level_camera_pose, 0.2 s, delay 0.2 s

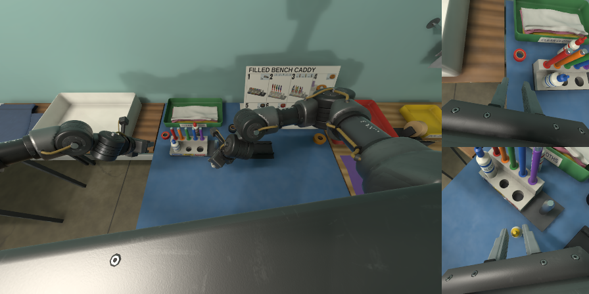R -29 614 317, -40 87 28, 58 0 82, 28. L -317 597 374, 13 82 56, 98 -1 -22, 28. Camera 703, 0 86 51, 100 0 0
R493653329460587528558500582028 L421649344513582556598499478028

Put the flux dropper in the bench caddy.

R492655330460587528558500582028 L421649343
